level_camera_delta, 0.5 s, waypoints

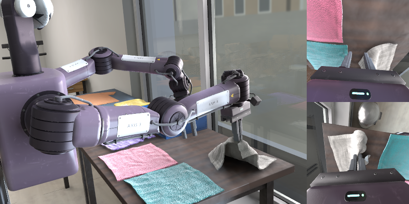R 266 415 1028, 6 100 -1, -76 4 -65, 4. L 108 441 1159, 11 97 -23, 89 0 45, 37. Base. Camera 544, -2 25 97, 100 8 0

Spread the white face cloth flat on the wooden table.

R514523479503500503496 L518512470488500494503 B500500500
